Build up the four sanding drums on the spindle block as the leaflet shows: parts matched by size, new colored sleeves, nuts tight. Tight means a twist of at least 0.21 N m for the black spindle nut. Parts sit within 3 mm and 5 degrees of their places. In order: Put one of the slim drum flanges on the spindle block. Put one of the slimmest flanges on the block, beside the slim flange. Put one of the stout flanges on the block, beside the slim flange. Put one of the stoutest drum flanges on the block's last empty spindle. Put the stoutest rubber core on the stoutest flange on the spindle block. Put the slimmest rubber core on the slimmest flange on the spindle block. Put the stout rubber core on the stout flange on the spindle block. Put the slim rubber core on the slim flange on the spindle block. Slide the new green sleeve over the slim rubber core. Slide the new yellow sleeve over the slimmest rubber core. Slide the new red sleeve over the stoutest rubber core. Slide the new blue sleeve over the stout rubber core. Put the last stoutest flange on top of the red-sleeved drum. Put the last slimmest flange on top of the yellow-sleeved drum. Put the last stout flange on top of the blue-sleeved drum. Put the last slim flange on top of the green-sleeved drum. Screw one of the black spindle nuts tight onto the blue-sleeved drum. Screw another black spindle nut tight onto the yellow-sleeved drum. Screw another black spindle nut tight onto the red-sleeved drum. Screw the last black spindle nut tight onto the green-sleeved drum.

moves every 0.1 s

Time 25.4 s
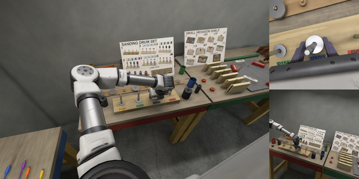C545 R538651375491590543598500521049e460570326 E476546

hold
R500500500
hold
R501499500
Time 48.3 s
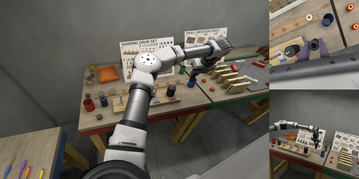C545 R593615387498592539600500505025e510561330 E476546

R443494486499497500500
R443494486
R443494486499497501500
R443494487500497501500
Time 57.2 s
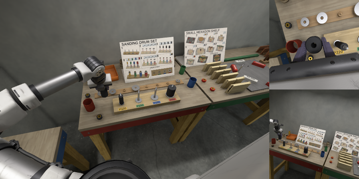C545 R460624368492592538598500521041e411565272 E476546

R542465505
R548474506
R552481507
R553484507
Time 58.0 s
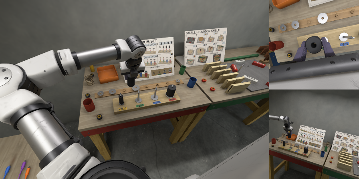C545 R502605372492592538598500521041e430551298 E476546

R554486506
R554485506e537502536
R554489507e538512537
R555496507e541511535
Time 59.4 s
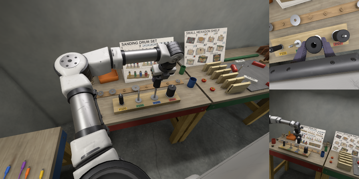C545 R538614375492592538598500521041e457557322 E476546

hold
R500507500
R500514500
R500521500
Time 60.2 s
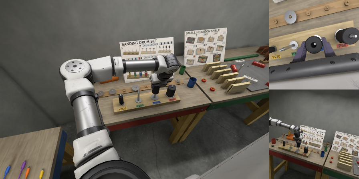C545 R538627375492592538598500521042e457563323 E476546

R500536500
R499530500
R499521501
R499510501
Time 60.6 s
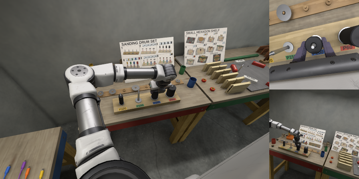C545 R538639375492592538598500521042e457569325 E476546

hold
hold
R499502501500500500513
hold
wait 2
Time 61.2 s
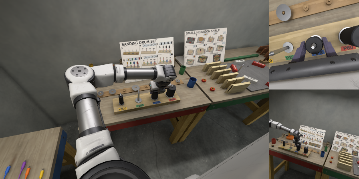C545 R538640375492592538598500521046e457570325 E476546

hold
hold
R501496499
R501489500
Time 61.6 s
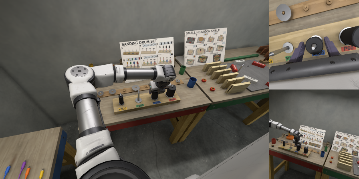C545 R538640375492592538598500521055e457570325 E476546

R500478500
R499465500
R500456499
R500450500
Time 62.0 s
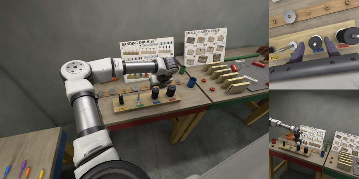C545 R538627375492592538598500521055e457563323 E476546

R500448500
R500447500
R500447500
R500447501
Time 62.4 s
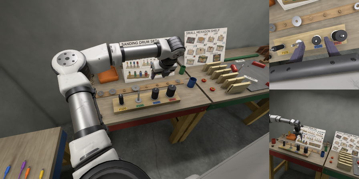C545 R538606375492592538598499521055e457553321 E476546

R497448504499503501500
R494451511497508500500
R488459519495513500500
R483472527494518499500
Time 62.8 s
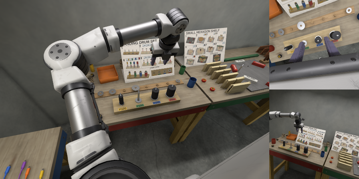C545 R535587380495593535599500512055e458546318 E476546

R483484528494518499500
R486493523495515499500
R492498513497510500500
R496500506
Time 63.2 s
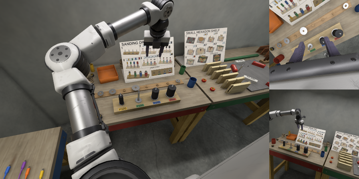C545 R530582388503596528600500491055e458549319 E476546

hold
hold
hold
B502499499
B508497498
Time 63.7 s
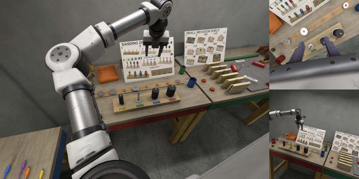C545 R530582389503596529599500490055e458549319 E476546

B518493496
B529489493
B539485490
B547482488
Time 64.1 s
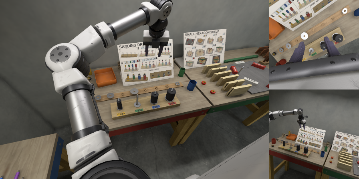C545 R530582389503596529599500490055e458549319 E476546

B553479486
B559477485
B564475483
B567474483
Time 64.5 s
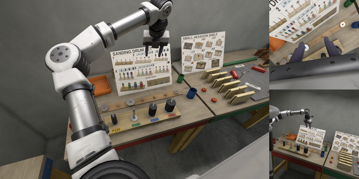C545 R530582389503596529599500490055e457549319 E476546

B569473482
B569473482
B567473482
B564474483
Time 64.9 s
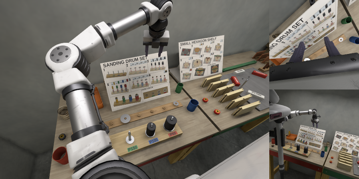C545 R530582389503596529599500490055e458549323 E476546

B560476485
B555479486
B547482488
B539485489
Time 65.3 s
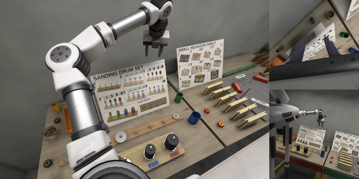C546 R530583389503596528599500490055e458549319 E476546

B530488492
B521492495
B510496498
hold
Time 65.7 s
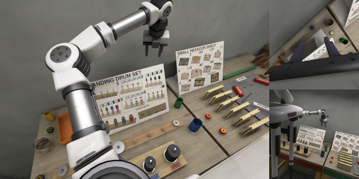C546 R530583389503596528599500490055e458549319 E476546

hold
hold
hold
hold
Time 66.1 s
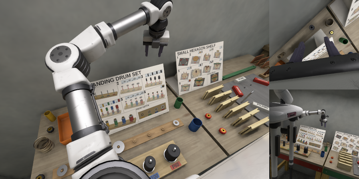C545 R530582389503596529599500490055e458549319 E476546

hold
hold
E512498
E538493
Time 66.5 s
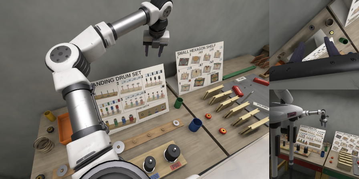C545 R530582389503596529599500489055e458549319 E477546

E569487
E588484
E585484
E559489
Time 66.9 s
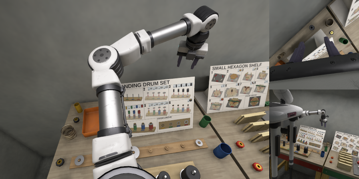C542 R576584373511596526592500461055e487550328 E494542

hold
hold
hold
hold
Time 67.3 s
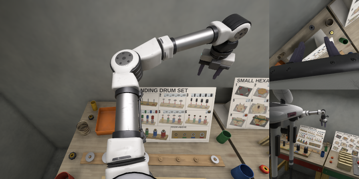C541 R592584364514596525587500451055e498551328 E500541

hold
hold
R500505504499502500500
R501511508499505501500
R501521515498509502500
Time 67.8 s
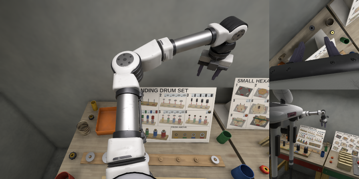C541 R592587366514596524585500447055e498552329 E500541

R502528520497513503500
R501535524495515503500
R502537525495516503500
R501539521496514502500
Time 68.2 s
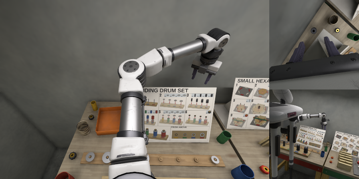C541 R593599374514598515574500433055e502560331 E500541

R501536515498510502500
R501529508499505501500
R501519503
R499510501
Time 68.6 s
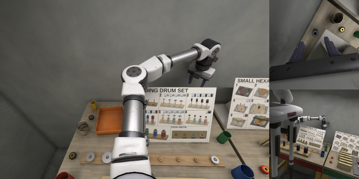C541 R593611378513598512567500426055e504566333 E500541

hold
R500500500
hold
hold
Re500493499
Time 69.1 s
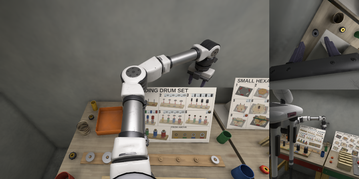C541 R593612378513598512567500426055e504567333 E500541

Re499479496
R500500500e499467492
Re502462490
R500500499e505462488
